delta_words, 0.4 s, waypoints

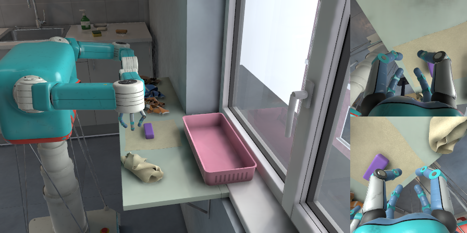R -186 665 1185, 0 100 -1, -99 0 -14, 42, tips 0 -28 123, 28 0 123, 0 28 123, -28 0 124. L -208 673 1368, -1 100 -1, 84 1 55, 45, tips 0 33 123, 25 0 123, 0 -26 122, -25 0 122. Base. Camera 768, 0 47 88, 100 1 0

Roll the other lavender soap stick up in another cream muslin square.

R left 29 down 56 near 11 ccw 2 open 1t500499500i501500500m500501500r500500500 L left 32 down 49 near 15 cw 21 close 3t500495500i502500500m500498501r498500500 B500500500
